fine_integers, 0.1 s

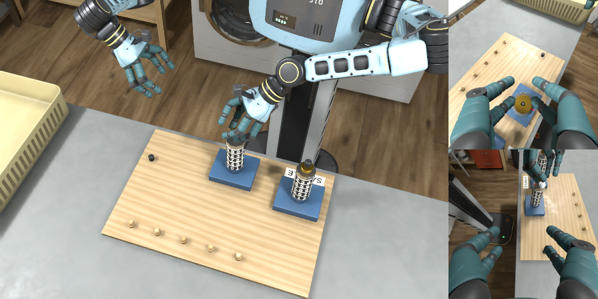R 422 -259 249, -10 65 -75, 99 15 0, 71, tips 19 -44 131, 19 44 131, -19 44 131, -19 -44 131. L 459 -40 206, 42 -51 -76, -77 -63 0, 26, tips 19 21 131, 19 -21 131, -19 -20 130, -19 20 130. Camera 1116 266 1111, -53 -26 -81, -44 90 0
42191,-25899,24899,-16464,-19171,-6208,7147,1858,-4374,13093,1857,4392,13126,-1857,4355,13125,-1857,-4388,13114,45877,-4006,20573,24349,-11539,9079,2629,1857,2137,13088,1857,-2112,13121,-1857,-2020,13008,-1857,2014,13014

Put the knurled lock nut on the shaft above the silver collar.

42192,-25873,24903,-16462,-19170,-6210,7185,1858,-4367,13084,1857,4359,13122,-1857,4366,13123,-1857,-4421,13113,45825,-3972,19521,24346,-11538,9078,2629,1857,2144,13084,1857,-2125,13115,-1857,-1720,13008,-1857,1706,12913
